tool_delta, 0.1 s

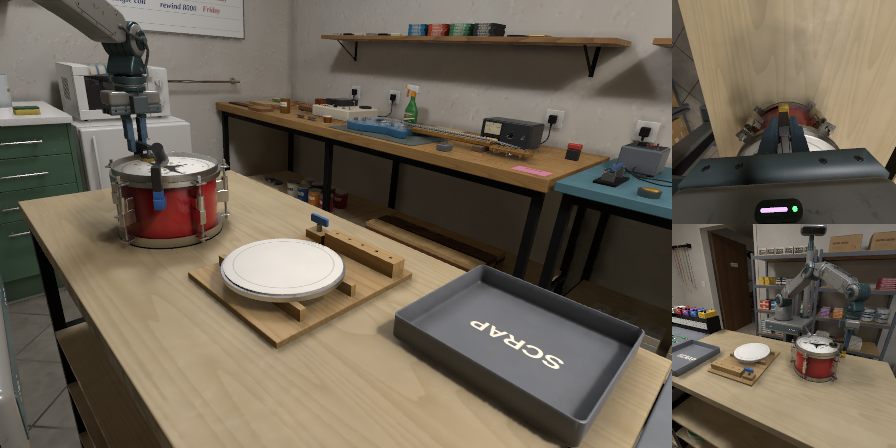R -445 214 950, 1 100 0, 65 -1 76, 15. Base. Camera 381, 2 37 93, 100 -6 0

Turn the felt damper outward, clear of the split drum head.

R499499483500500500485 B500500500
